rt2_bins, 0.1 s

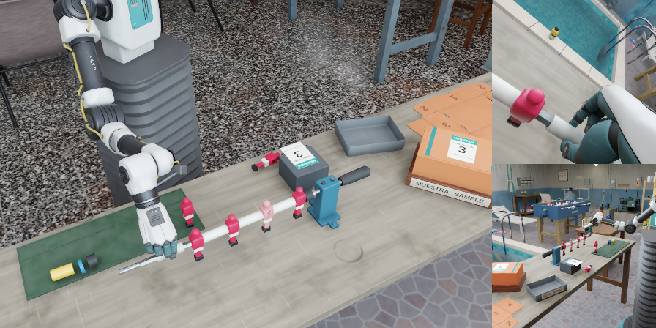R 605 -434 120, -1 0 -100, 92 -38 -1, 9, tips 15 30 124, 15 62 126, 6 44 70, -10 40 62, -21 40 56. Base. Camera 1232 -856 1060, -49 56 -67, 77 64 -2

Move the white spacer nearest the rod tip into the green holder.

0 122 112 128 128 128 128 255 128 128 128 128 128 128 128 128 127 128 128 126 128 128 128 128 128 128
